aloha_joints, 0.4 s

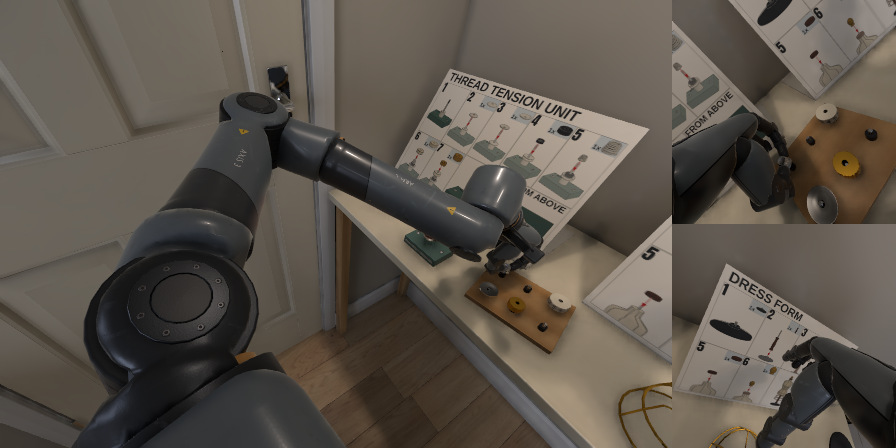R joints 95 67 -66 94 -108 95 -107, 592 -162 227, 0 0 -100, 88 -48 0, 96, tips 17 -13 122, 29 106 123, 6 107 125, -18 107 121. L joints 76 71 -85 120 54 -51 64, 588 117 26, -1 -1 -100, -95 31 1, 4, tips 17 -32 107, 25 -59 109, 6 -45 64, -13 -42 57. Torso joints 469. Camera 105 63 471, 49 55 -67, 75 -66 0
[1.324, 1.233, -1.476, 2.092, 0.935, -0.895, 1.109, 0.04, 0.017, -0.032, 0.107, 0.025, -0.059, 0.109, 0.006, -0.045, 0.064, -0.013, -0.042, 0.057, 1.658, 1.168, -1.152, 1.643, -1.894, 1.663, -1.861, 1.00, 0.017, -0.013, 0.122, 0.029, 0.106, 0.123, 0.006, 0.107, 0.125, -0.018, 0.107, 0.121, 0.469]

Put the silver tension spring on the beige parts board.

[1.311, 1.226, -1.480, 2.085, 0.917, -0.889, 1.115, 0.00, 0.018, -0.036, 0.106, 0.025, -0.054, 0.107, 0.006, -0.045, 0.064, -0.013, -0.041, 0.057, 1.658, 1.168, -1.152, 1.643, -1.894, 1.663, -1.861, 1.00, 0.017, -0.013, 0.122, 0.029, 0.106, 0.124, 0.006, 0.107, 0.125, -0.018, 0.107, 0.121, 0.470]
